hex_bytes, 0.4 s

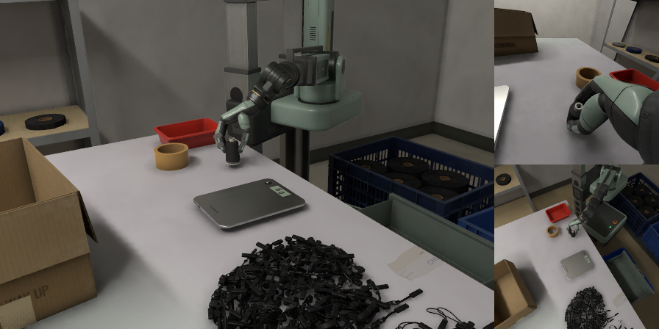R -56 452 1233, -8 89 -45, -98 0 18, 30, tips 15 24 124, 21 67 125, 4 70 125, -12 63 122. Camera 1269, -1 38 93, 100 3 0

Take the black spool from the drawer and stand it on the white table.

7C27F8865800800800D8B7FB7CC80D80582680C803811802800800800
